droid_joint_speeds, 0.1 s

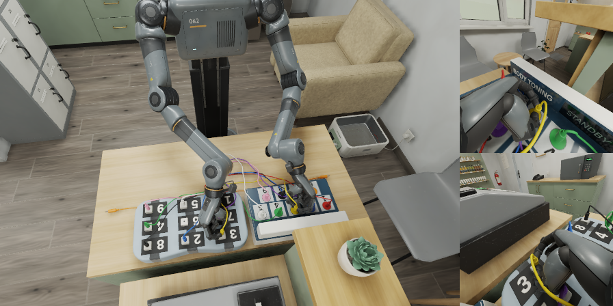R joints 47 9 -43 50 -6 -56 131, 783 -74 92, 53 40 -74, 49 -86 -12, 0, tips 14 35 107, 25 56 110, 6 45 63, -14 43 56. L joints 31 26 -34 74 1 -54 117, 742 203 87, 50 -44 -75, -54 -83 13, 0, tips 14 -35 108, 25 -56 111, 6 -45 64, -14 -43 56. Torso joints 768. Base. Camera 1006 -110 945, -53 12 -84, 18 98 3

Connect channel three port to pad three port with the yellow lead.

[0.10, -0.07, 0.00, -0.21, 0.12, 0.05, -0.08, 1.00, 0.000, 0.000, 0.000, 0.000, 0.000, 0.000, 0.000, 0.000, 0.000, 0.000, 0.000, 0.000, 0.10, -0.02, -0.06, -0.10, 0.04, -0.15, -0.10, 1.00, 0.000, 0.000, 0.000, 0.000, 0.000, 0.000, 0.000, 0.000, 0.000, 0.000, 0.000, 0.000, 0.000, 0.000, 0.000, 0.00]
